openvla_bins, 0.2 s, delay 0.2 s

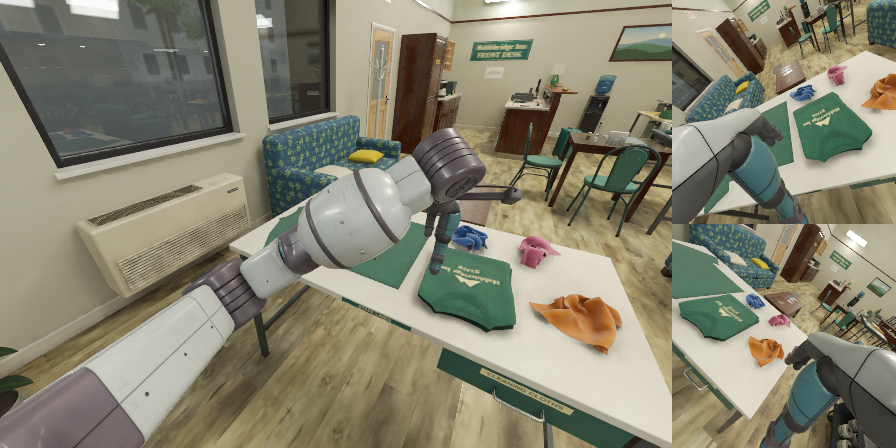R 678 185 353, 0 87 50, 31 -48 82, 119, tips 21 -14 152, 30 130 154, 6 130 155. L 225 52 604, 0 87 50, -31 47 -83, 119, tips 22 14 152, 30 -130 154, 6 -130 154. Base. Head 18 30. Camera 1458, 0 -87 -50

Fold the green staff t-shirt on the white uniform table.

128 128 128 128 128 128 255 128 128 128 128 128 128 128 128 128 128 128 128 128 128 128 255 128 128 128 128 128 128 128 128 128 144 146 126 128 128
